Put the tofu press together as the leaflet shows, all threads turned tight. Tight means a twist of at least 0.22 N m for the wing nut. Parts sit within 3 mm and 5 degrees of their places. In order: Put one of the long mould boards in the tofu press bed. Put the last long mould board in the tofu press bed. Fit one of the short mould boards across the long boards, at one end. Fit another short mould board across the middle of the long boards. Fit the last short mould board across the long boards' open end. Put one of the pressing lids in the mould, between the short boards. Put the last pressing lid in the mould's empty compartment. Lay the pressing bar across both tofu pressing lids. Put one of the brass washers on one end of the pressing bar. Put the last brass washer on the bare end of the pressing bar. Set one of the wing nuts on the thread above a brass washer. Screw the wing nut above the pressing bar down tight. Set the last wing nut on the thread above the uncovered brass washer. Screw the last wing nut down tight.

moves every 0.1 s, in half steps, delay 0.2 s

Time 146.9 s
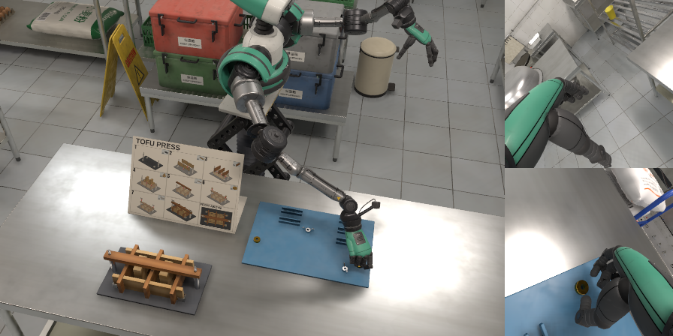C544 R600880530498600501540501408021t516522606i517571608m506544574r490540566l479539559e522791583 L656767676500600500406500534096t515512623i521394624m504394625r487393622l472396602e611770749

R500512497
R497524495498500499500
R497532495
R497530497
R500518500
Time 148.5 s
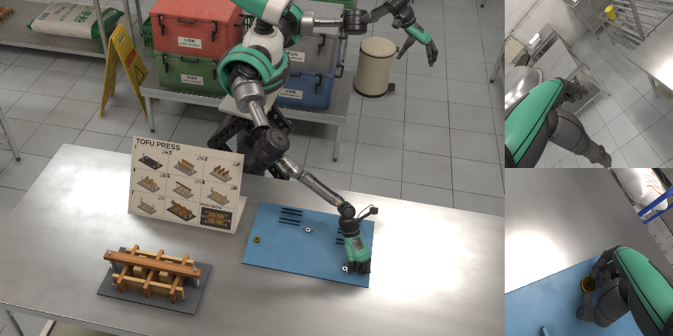C544 R599886529499600500540500408010t517528606i518564607m506544574r490540566l479539559e524795585 L656767677500600500406500534096t515512623i521394624m504394625r487393622l472396602e611770749

Rt500501499i500499499m500500499r500500499l500500499
Rt500502498i500497498m500500497r500500497l500500497
hold
Rt501503499i501496499m500500497r500500497l501500497
Rm500500497r500500497
Rt500502500m500500497r500500497l500501498
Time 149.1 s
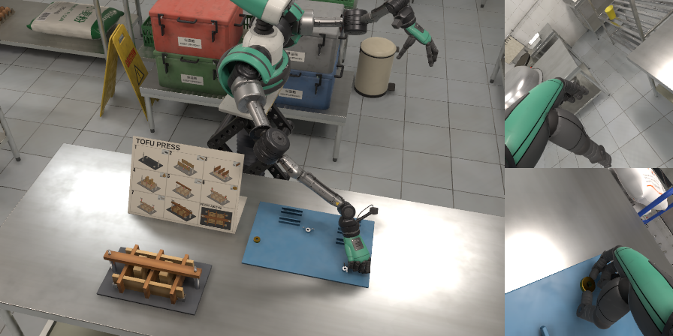C544 R599887529499600500540500408009t517529605i518563607m506544571r490540563l479539556e524795585 L656767676500600500406500534096t515512623i521394624m504394625r487393622l472396602e611770749

Rm500500497r500500497l500501498
R500492500
R500484500i500496499m500500497r500501498l500501498e497484495
R500476500
R496470499
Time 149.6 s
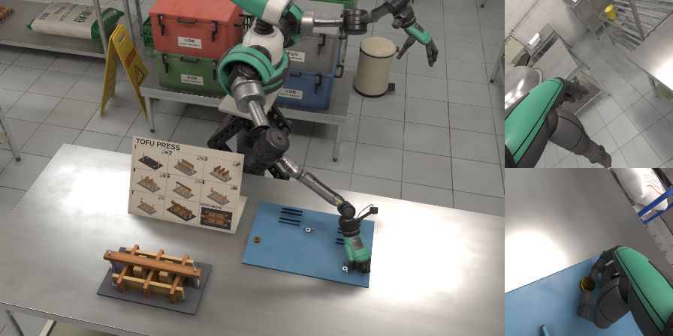C544 R599885529499600500540500408009t518529606i518564607m506544567r490540559l479540553e524793584 L656767676500600500406500534096t515512623i521394624m504394625r487393622l472396602e611770749

R481458498500506500500m500501499r499501499
R464448494500512500500
R438444488500520500500
R416448486500528500500
R400454484500534500500
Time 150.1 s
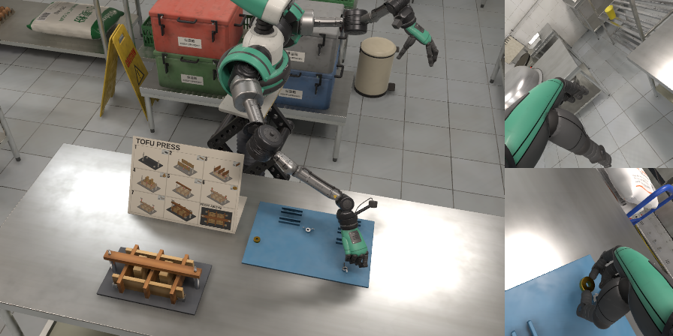C544 R592875528499600500533500405010t518529606i518563608m506545565r490541558l479541552e514787580 L657767676500600500406500534096t515512623i521394624m504394625r487393622l472396602e611770749

R395462484502536501500
R393470483502538501500
R391474482502538501500
R389478482502538501500
R389480482502538501500
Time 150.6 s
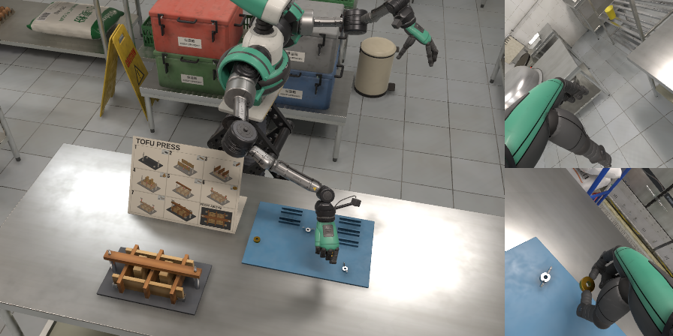C544 R566865524499600500501500400010t518529606i518563608m506545565r490541558l479541552e494780578 L656767676500600500406500534096t515512623i521394624m504394625r487393622l472396602e611770749

R390482483499540502500
R391482482499540502500
R391482482502538501500
R390482483502538501500
R390480483502538501500e451486517
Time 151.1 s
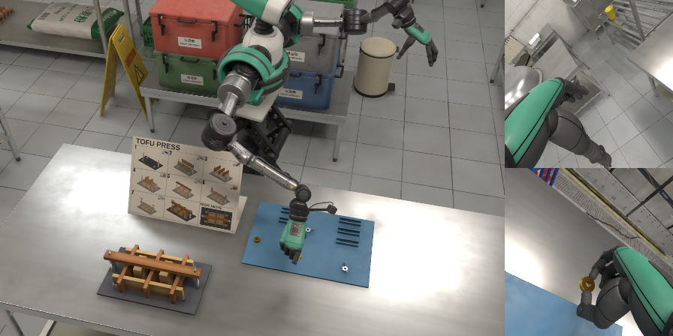C544 R535860519499600500464500407010t518529606i518563608m506545565r490542558l479541552e479775580 L656767676500600500406500534096t515512623i521394624m504394625r487393622l472396602e611770749

R391480482500538500500e451490519 Le500502497
R391482482500538500500
R391480482500538500500
R387484484500538503500
R390480483500538503500
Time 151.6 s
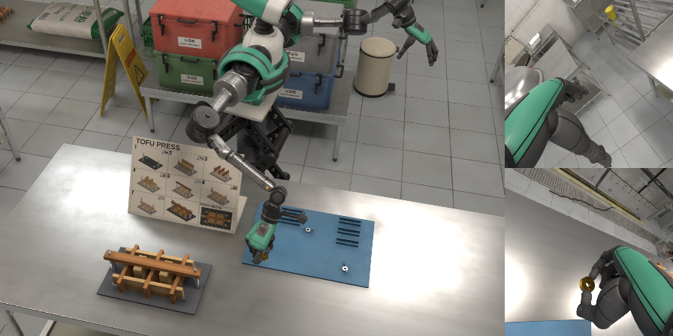C544 R510856515499600500438500422010t518529606i518563608m506545565r490542558l479541552e467771585 L656767676500600500406500534096t515512623i521394624m504394625r487393622l472396602e611770749

R393482483502538501500
R391484482500538500500
R390486483500538500500
R390490483499538502500e484502510
R397498484502536501500e495506503
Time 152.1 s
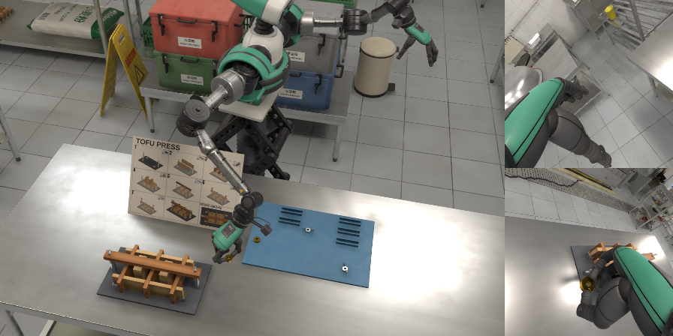C544 R482851511499600501415499447010t518529606i518563608m506545565r490542558l479541552e460769589 L656767676500600500406500534096t515512623i521394624m504394625r487393622l472396602e611770749

R409506485502532501500e501510498
R436518490500524500500
R464526494499514502500
R484520497
hold
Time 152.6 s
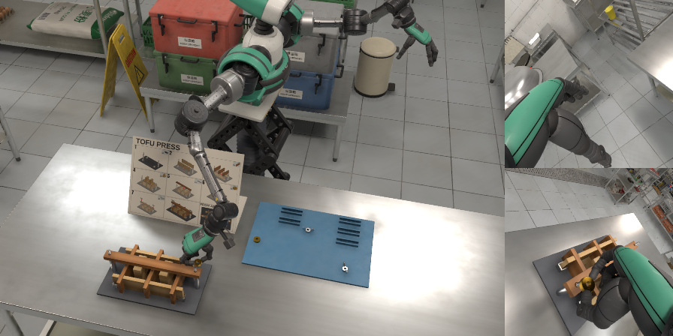C544 R462854508499600501405499469010t518529606i518563608m506545565r490542558l479541552e460771589 L656767676500600500406500534096t515512623i521394624m504394625r487393622l472396602e611770749

hold
hold
hold
R500504500
R498508499
R500512500
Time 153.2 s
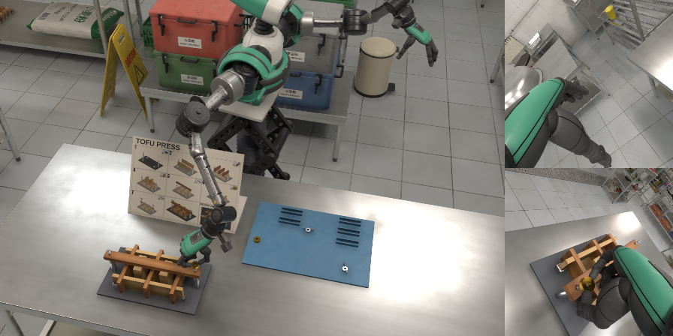C544 R461855508498600501405498469010t518529606i518563608m506545565r490542558l479541552e461771588 L656767676500600500406500534096t515512623i521394624m504394625r487393622l472396602e611770749

R500512500
R500512500501502498500
R500514500
R500514500
R502516501
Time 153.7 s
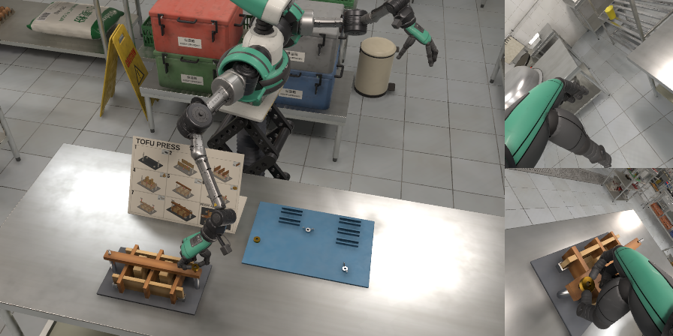C544 R461858508499600501405499470010t518529606i518563608m506545565r490542558l479541552e463772587 L656767676500600500406500534096t515512623i521394624m504394625r487393622l472396602e611770749

R500516500
R500516500
R500510500
hold
hold
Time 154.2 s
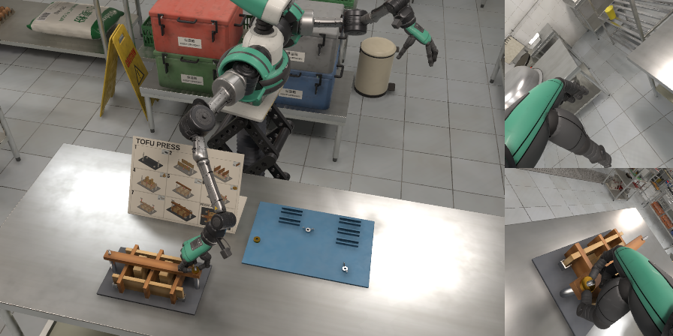C544 R461862508499600501405499470010t518529606i518563607m506545565r490542558l479541552e464773586 L656767677500600500406500534096t515512623i521394624m504394625r487393622l472396602e611770749

Rt499501499i501497499
R502500501t500501500i500499500
Rt500499500i500501500
R500494500t500498500i500501500
R500474500t500497500i500502500
R502452504500498500500t500497500i500502500
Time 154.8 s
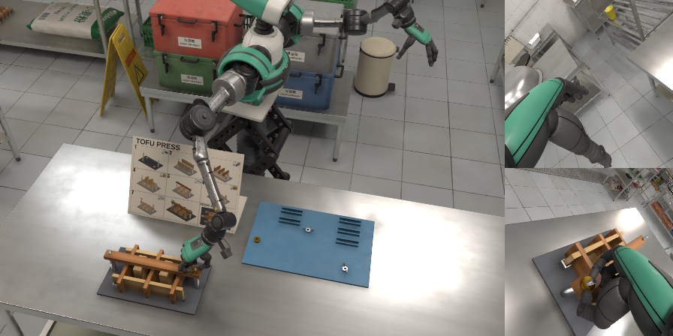C544 R461862508499600501405499470011t518529606i518565607m506545565r490542558l479541552e464772586 L656767676500600500406500534096t515512623i521394624m504394625r487393622l472396602e611770749

R516438518500492500500t499494500i499506500m500500502r500500502l500499501
R534438538500484500500m500499505r500500503l500499504
R556460558500474500500i499504500m500499507r500500504l500499503
R572490573500468500500r500500504
R581514581500466500500m500500504l500500502e471486526
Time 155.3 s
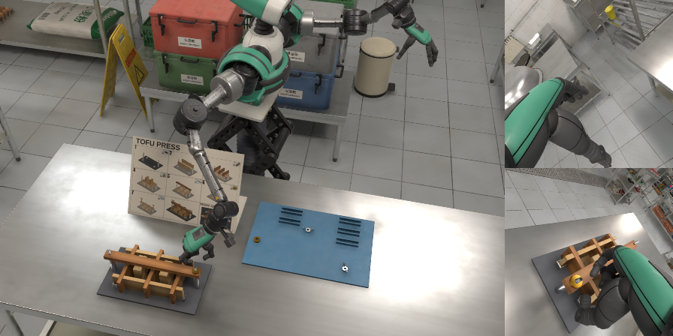C544 R466850512499600501407499463020t517522606i517571608m506544568r490541560l478540555e455767593 L656767676500600501406500534096t515512623i521394624m504394625r487393622l472396602e611770749

R581524581500466500500r500500502e479494519
R580532580501466498500m500500502r500500502e488498511
R577536580501466498500l501500502e497498503
R577540580501466498500e508500493
R576544577501466498500r500499501e513504487
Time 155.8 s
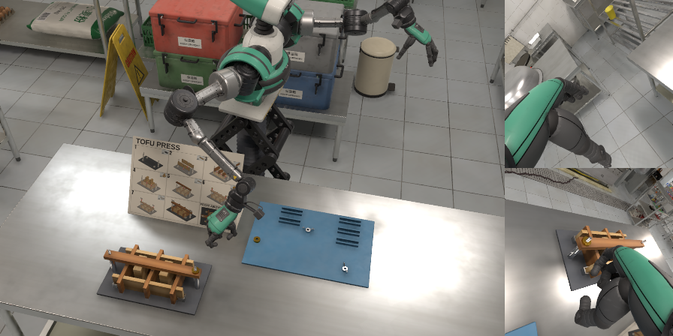C544 R486855533498600501422499437021t517521606i517572608m506544574r490541564l478540557e450765597 L656767676500600501406500534096t515512623i521394624m504394625r487393622l472396602e611770749

R573550575501468498500l500500501
R569556571500470500500r500499501
R563564562500474500500
R552568550501478498500
R533564532501486498500
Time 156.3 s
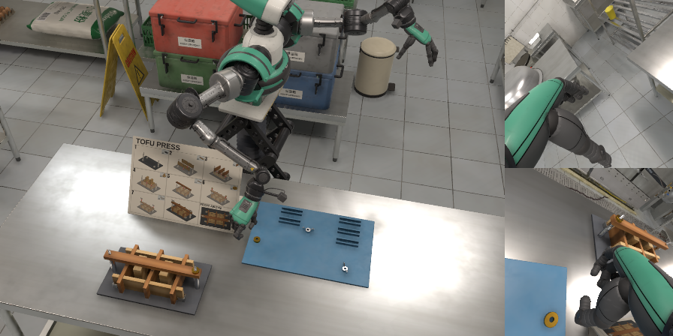C544 R505867552498600501443500418021t517521606i517572608m506544574r490540566l478540559e457768591 L656767677500600500406500534096t515512623i521394624m504394625r487393622l472396602e611770749

R513552516
R505530504
hold
hold
hold
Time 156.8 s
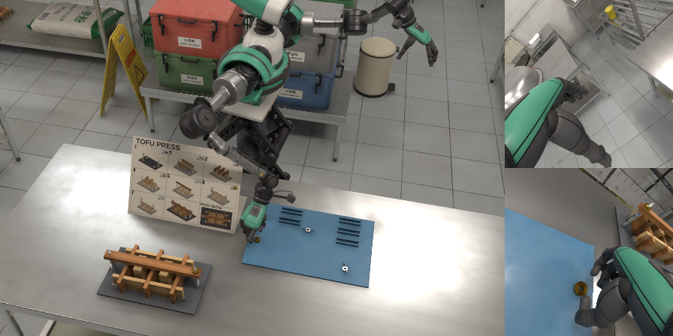C544 R511880557499600501450500413021t517521606i517572608m506544574r490540566l478540559e465771586 L656767676500600500406500534096t515512623i521394624m504394625r487393622l472396602e611770749

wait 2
R496514502
R493528502502498501500
R494534501
R497528500
R500518500
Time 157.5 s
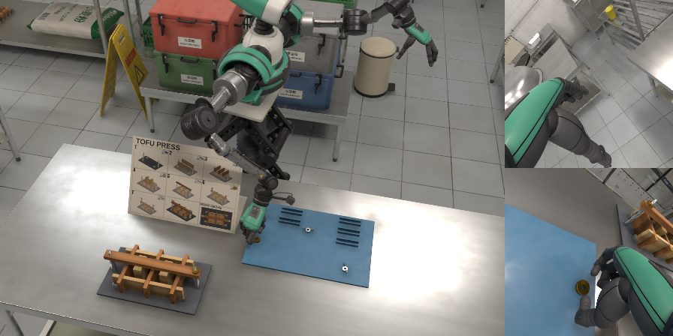C544 R510884558498600502451501413021t517521606i517572608m506544574r490540566l478540559e468773585 L656767677500600500406500534096t515512623i521394624m504394625r487393622l472396602e611770749

hold
Rt500503500i500498501
R502504501500500500500t500505500i500496501
hold
Rt501503500i501496501
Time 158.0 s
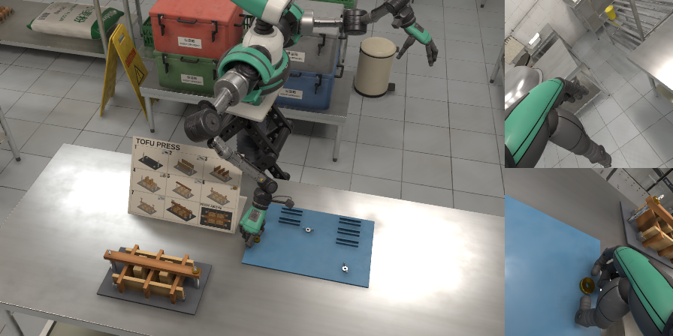C544 R509886558498600501450500413018t517524606i517570607m506544574r490540566l478540559e469773584 L656767677500600500406500534096t515512623i521394624m504394625r487393622l472396602e611770749

Ri501496501
Rt501502500
Rt500503501i500496501
Rt500503501i500496501
Rt500499500i499500500
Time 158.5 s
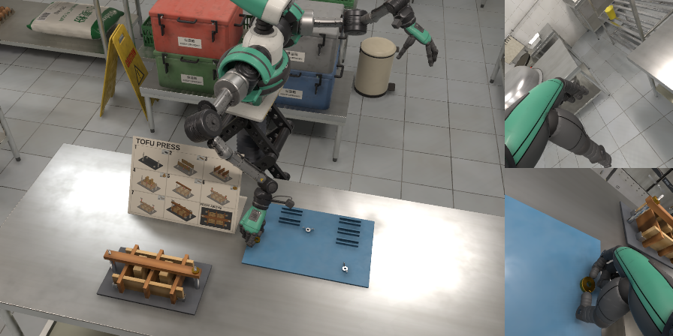C544 R510886558498600501450500413011t517528607i518564608m506544574r490540566l478540559e469773584 L656767677500600500406500534096t515512623i521394624m504394625r487393622l472396602e611770749

Rt500502499i500499499m500500498r500500498l501500499
Ri500498499m500500497r500500497l501500497
Rt501503499i501497499m500500497r500500497
Rt501503499m500500497r500500497l501500498
Rm500500497r500500497l500500498
hold
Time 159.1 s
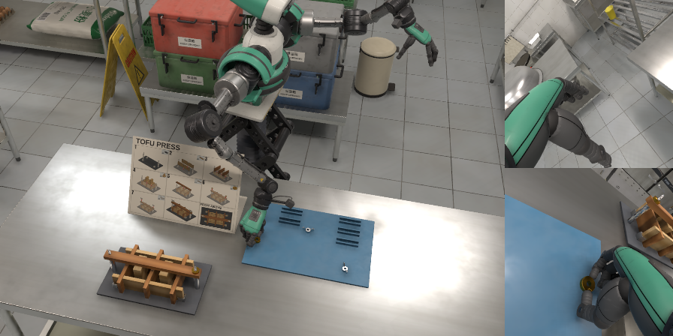C544 R510886558498600501450500413010t518529606i518564607m506544571r490540563l479540556e469774584 L656767677500600500406500534096t515512623i521394624m504394625r487393622l472396602e611770749

R500502500i500496500m500500497r500500497l500500498
R500496500
R497486500t500502499m500500497r500501498l501501498
R497478500m500501498l500501499
R496470499t499500500i500497499m500500499r500502500
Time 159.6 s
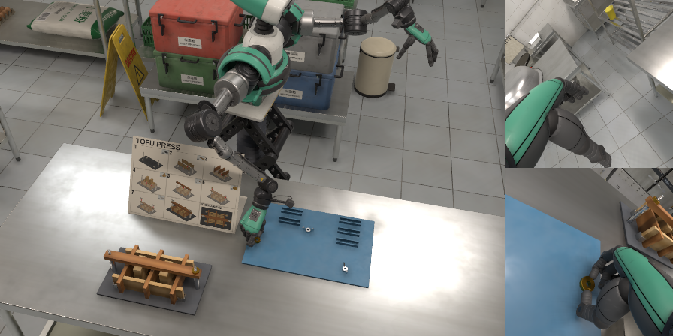C544 R509885558498600501450500413009t518529606i518564608m506544566r490540559l479540553e468773584 L656767676500600501406500534096t515512623i521394624m504394625r487393622l472396602e611770749

R484460497500502500500m500500501l500500501
R466450491500504500500m500500502r500501501e445478533
R441446483500506500500t500501499m500500502
R420448479500508500500
R405454475500510500500
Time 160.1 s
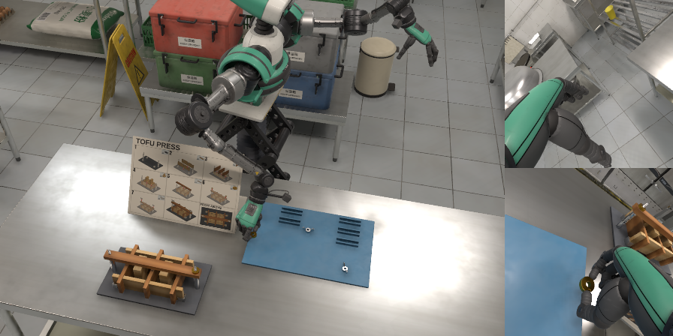C544 R503875556498600502448500414010t517529607i518564608m506544567r490542559l478541554e457768591 L656767676500600500406500534096t515512623i521394624m504394625r487393622l472396602e611770749

R400460474500512500500
R399466472500512500500
R397472471500512500500
R396476470499512502500e471474546
R396478470499512502500e474478541
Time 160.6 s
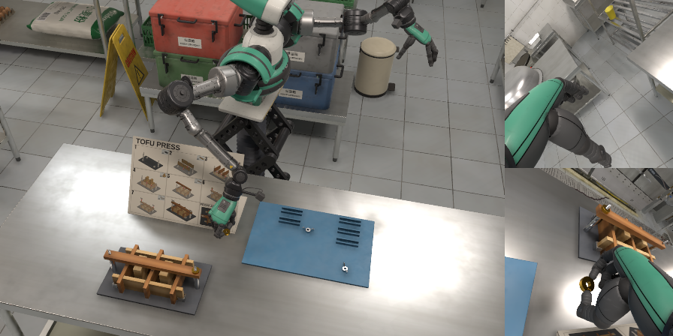C544 R478865549499600502440501420010t517529606i518564608m506544567r490542559l478541554e444758605 L656767677500600500406500534096t515512623i521394624m504394625r487393622l472396602e611770749

R395480471500512500500e480480538
R393478470500512500500e485480531
R395480471500512500500e490484525
R396478470500512500500e493488518
R395480471500512500500e496492512
